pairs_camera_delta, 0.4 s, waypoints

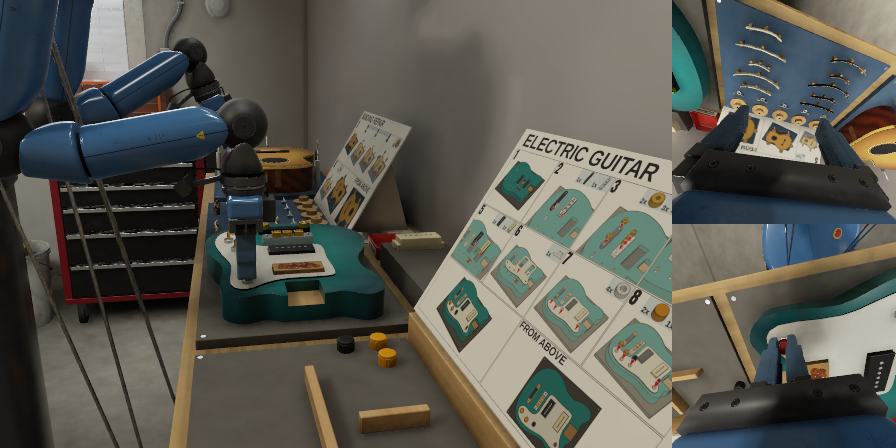R -140 70 858, -1 96 28, -19 -28 94, 12. L -251 -187 1315, 34 86 38, -33 -27 91, 94. Base. Camera 1260, 1 -96 -28

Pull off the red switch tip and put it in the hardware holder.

R: position x=+0 y=-7 z=-2 rotation rx=+0.0 ry=+0.0 rz=-0.1 grip=-5 | L: position x=+0 y=+0 z=+0 | base forward=+0 left=+0 turn_left=+0.0
